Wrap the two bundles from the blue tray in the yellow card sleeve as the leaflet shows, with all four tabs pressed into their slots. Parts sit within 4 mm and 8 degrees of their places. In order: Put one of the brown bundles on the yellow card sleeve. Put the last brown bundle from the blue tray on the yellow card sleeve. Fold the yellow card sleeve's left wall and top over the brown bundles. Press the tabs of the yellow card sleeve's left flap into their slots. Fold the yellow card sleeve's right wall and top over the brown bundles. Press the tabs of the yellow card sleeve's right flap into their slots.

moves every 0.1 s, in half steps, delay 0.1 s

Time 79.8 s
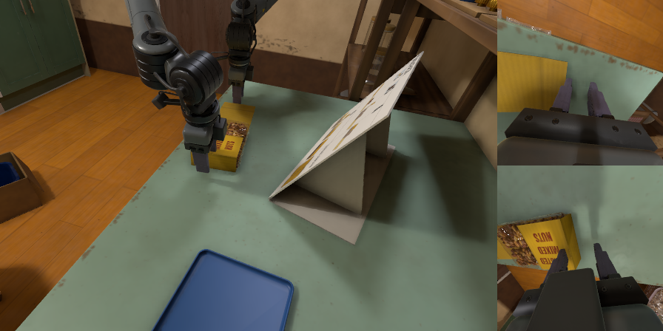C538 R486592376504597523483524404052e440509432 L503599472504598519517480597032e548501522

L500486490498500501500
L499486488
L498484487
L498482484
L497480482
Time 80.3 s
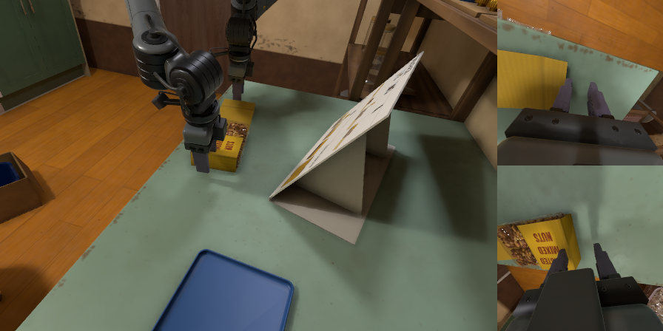C538 R486592375504597523483523404052e440509432 L503595472504598520517480596031e550502521

L498482480
L496484478
R500506503 L496486478
L497490482
hold
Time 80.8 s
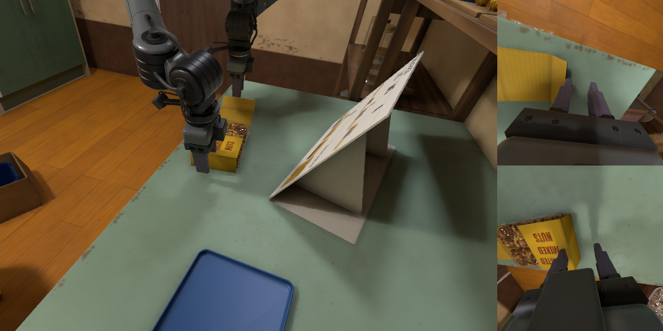C538 R486592375504597523483523404052e440509432 L503591468503598519517480597032e552503519

hold
hold
L500498507490500503500
L502498516481498504500
L505516524478498504500e518478539
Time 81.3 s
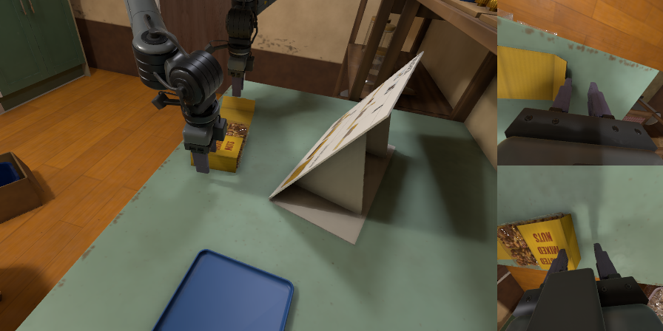C538 R486592375504597523483523404052e440509432 L503591469502599512517488598032e554501523

L504536522478500504500
L501540512478500504500
L499532498481500504500
L497508482487500502500
L495486476
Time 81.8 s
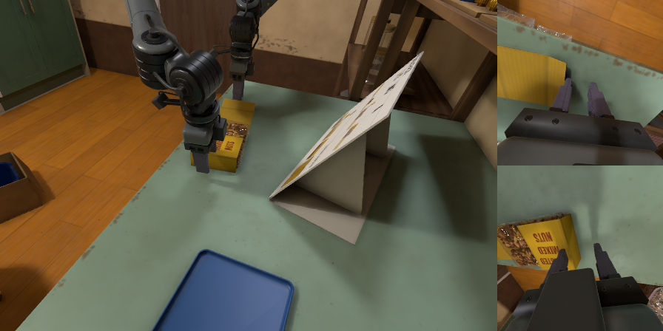C538 R486592375504597523483523404051e440509432 L503598471499600495517505598032e555497529

L494484465496500501500
L494490460
R498506504498500501503 L494484460
R499506506498500501503 L496472466
L496462471498500501500
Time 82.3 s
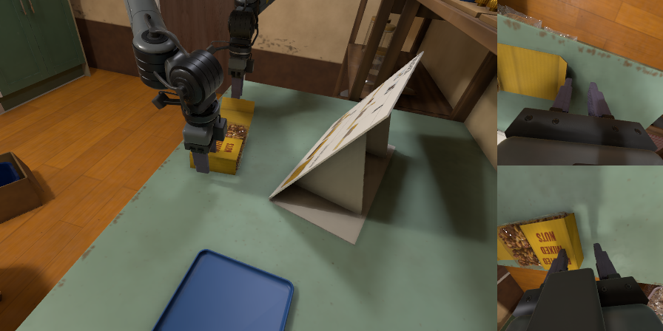C538 R486591375504597522483522404052e440509432 L502592463499600493517507598032e555499526

L496456474497500500500
R499506506 L495456472497500500500e516510474
L492460469498500501500e513512471
L493462466498500501500
L492464464
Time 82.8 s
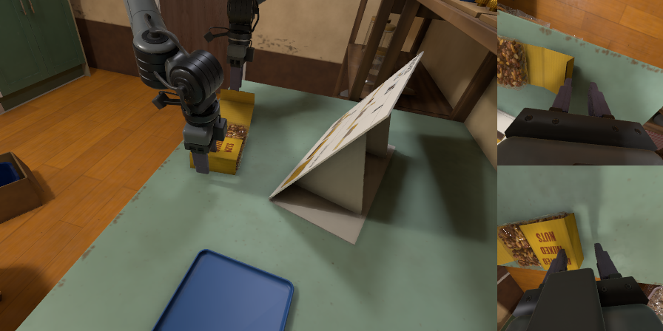C538 R486592375504597522482522404054e440509432 L500582456498600491517510598032e557501521

L492472459497500500500
L491480453496500501500
L489486451
L489490451498500501500
L491500453496500501500
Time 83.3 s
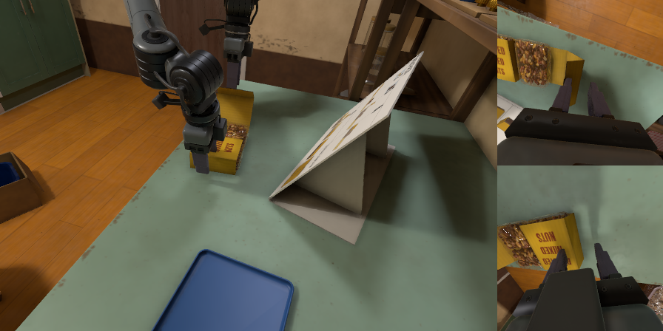C538 R486592375504597522482522404054e440509432 L498576444498599488517512598032e557505510

L491510453494500502500
L492518454494500502500
L493524463496500501500
L497526490496500501500
L502526513
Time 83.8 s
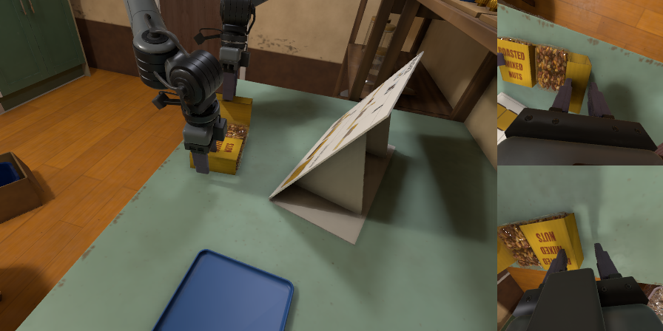C538 R486592375504597522482523404054e440509432 L496580432497598483517517597032e548506509

L504526522
R499506506500498500500 L502528516
L501530509e495500503
L500528500e493502497
L500516497
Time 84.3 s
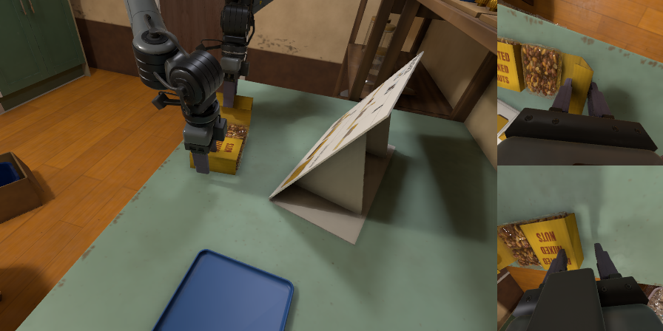C538 R486592375504597523483523404054e440509432 L497587435497598483517518597032e546505513

hold
hold
L500500503500500500490
L500500503502500499490
L500500503502500499490
hold
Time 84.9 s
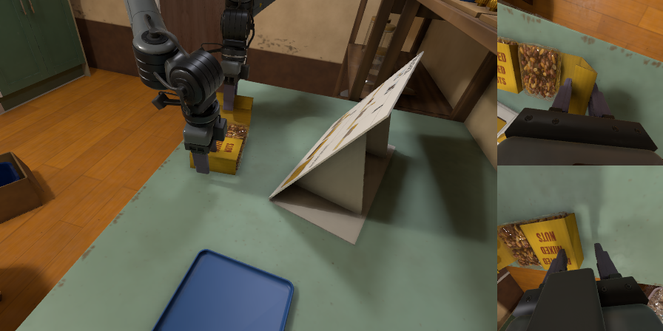C538 R486592375504597523483523404054e440509432 L497588435497599483517517597033e545505512

hold
L498500501500500500478
hold
hold
hold
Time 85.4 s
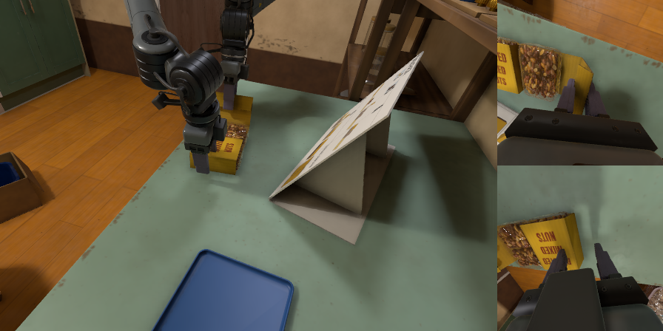C538 R486592375504597523483523404054e440509432 L497588435497598483517518597012e545506512

hold
hold
hold
L502492503507500500500
L501482494512500499500
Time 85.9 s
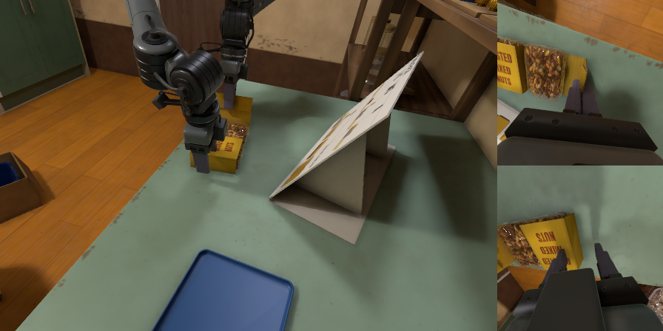C538 R487592376504597523483524404055e440509432 L496588434497598481517519597007e545506512

L499476488513500498500
L497474482510500497500
L496474478507500500500
L495476472504500499500
L494478467503500500500
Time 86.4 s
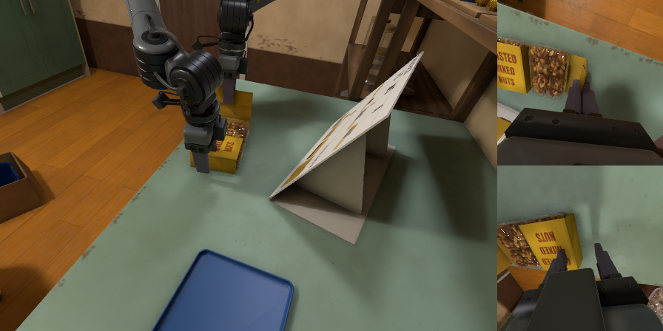C538 R487592375504597523483523404054e440509432 L496582430499600493517507598007e546508503

L493482463503500500500
L493488463504500499500
L493490463504500499500
L493496463500500500500
L494500467498498501500
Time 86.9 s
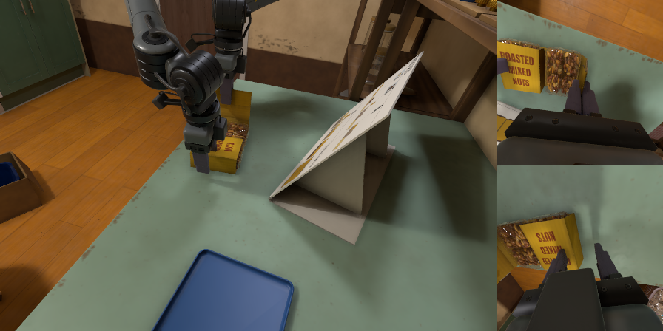C538 R487592376504597523483523404054e440509432 L494578422500600501517499598007e543510491

L496504478
hold
hold
L500502497498500501500
hold
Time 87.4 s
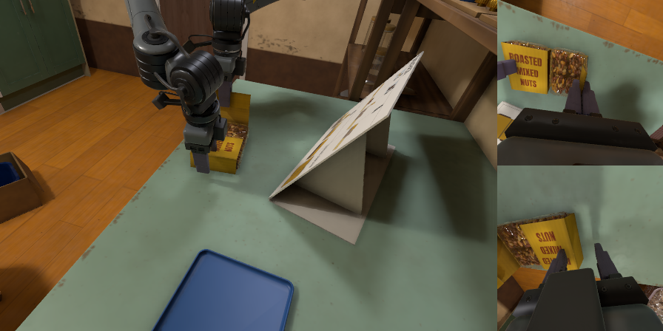C538 R487592376504597523483523404054e440509432 L494578419500600501517499599007e541510489

hold
L502502506
L503502515
L503502515
L501502509500500500540
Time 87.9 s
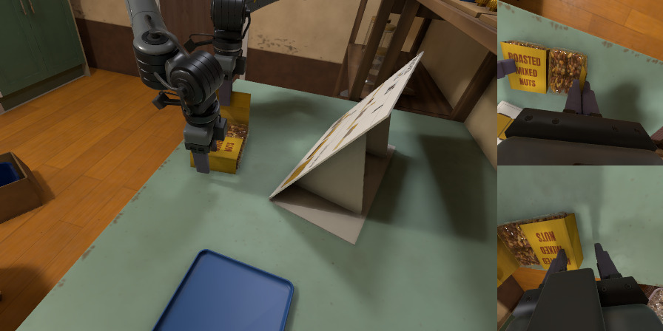C538 R487592376504597523483524404054e440509432 L494578421500600500517500599007e543510491

L501502502500500500540
L501502502500498500540
L500502500500498500540
L498500501500500500531
L500500500
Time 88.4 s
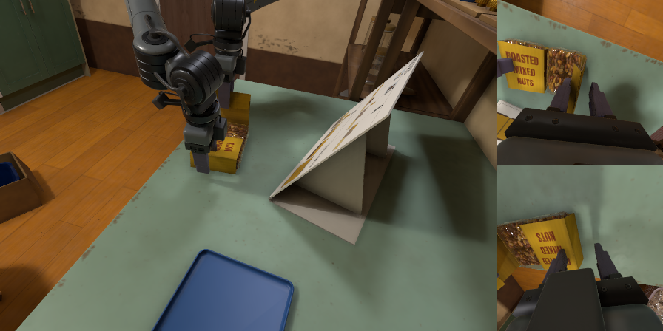C538 R487592376504597523483523404055e440509432 L494578421500600499517501599051e543510491

hold
hold
L499500498
L496500484
L494500467
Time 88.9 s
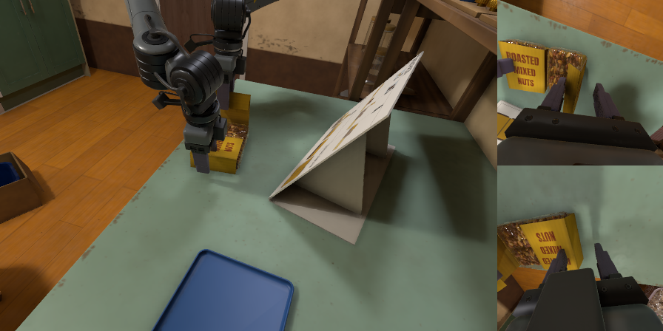C538 R487592376504597523483523404054e440509432 L494578420500600499517501599053e543510491

L494502460503500500500
L493504463504500499500
L492506469504500499500
L496510474504500499500
L496514478504500499500
